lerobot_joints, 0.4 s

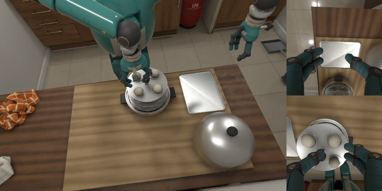R joints 144 39 -120 84 138 -70 147, 494 -38 246, 0 0 -100, -10 -100 0, 41, tips 0 -29 145, 12 28 146, -12 28 147. L joints 114 89 -91 89 -72 92 13, 486 409 245, 0 0 -100, 98 -19 0, 46, tips 0 32 146, 12 -31 147, -12 -31 146. Torso joints 457. Base. Camera 887 -83 805, -50 8 -86, 27 96 -7
{"right_j1.pos": 143.8, "right_j2.pos": 38.7, "right_j3.pos": -120.2, "right_j4.pos": 83.8, "right_j5.pos": 138.3, "right_j6.pos": -69.9, "right_j7.pos": 147.3, "right_grip.pos": 32, "right_thumb_x.pos": 0.0, "right_thumb_y.pos": -29.3, "right_thumb_z.pos": 145.5, "right_index_x.pos": 11.5, "right_index_y.pos": 28.3, "right_index_z.pos": 146.3, "right_middle_x.pos": -11.5, "right_middle_y.pos": 28.3, "right_middle_z.pos": 146.7, "left_j1.pos": 114.3, "left_j2.pos": 88.6, "left_j3.pos": -90.7, "left_j4.pos": 89.1, "left_j5.pos": -71.8, "left_j6.pos": 92.3, "left_j7.pos": 13.1, "left_grip.pos": 36, "left_thumb_x.pos": 0.0, "left_thumb_y.pos": 31.8, "left_thumb_z.pos": 145.5, "left_index_x.pos": 11.5, "left_index_y.pos": -31.1, "left_index_z.pos": 147.1, "left_middle_x.pos": -11.5, "left_middle_y.pos": -30.8, "left_middle_z.pos": 146.5, "t1.pos": 456.7, "forward.pos": 0.0, "left.pos": 0.0, "turn_left.pos": 0.0}

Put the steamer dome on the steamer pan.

{"right_j1.pos": 143.9, "right_j2.pos": 38.6, "right_j3.pos": -120.2, "right_j4.pos": 83.8, "right_j5.pos": 138.2, "right_j6.pos": -69.9, "right_j7.pos": 147.4, "right_grip.pos": 32, "right_thumb_x.pos": 0.0, "right_thumb_y.pos": -29.7, "right_thumb_z.pos": 145.4, "right_index_x.pos": 11.5, "right_index_y.pos": 28.4, "right_index_z.pos": 146.2, "right_middle_x.pos": -11.5, "right_middle_y.pos": 28.9, "right_middle_z.pos": 146.7, "left_j1.pos": 114.2, "left_j2.pos": 88.6, "left_j3.pos": -90.7, "left_j4.pos": 89.0, "left_j5.pos": -71.8, "left_j6.pos": 92.3, "left_j7.pos": 13.0, "left_grip.pos": 37, "left_thumb_x.pos": 0.0, "left_thumb_y.pos": 32.4, "left_thumb_z.pos": 145.5, "left_index_x.pos": 11.5, "left_index_y.pos": -31.3, "left_index_z.pos": 147.0, "left_middle_x.pos": -11.5, "left_middle_y.pos": -31.0, "left_middle_z.pos": 146.4, "t1.pos": 456.7, "forward.pos": -0.1, "left.pos": 1.4, "turn_left.pos": -0.6}
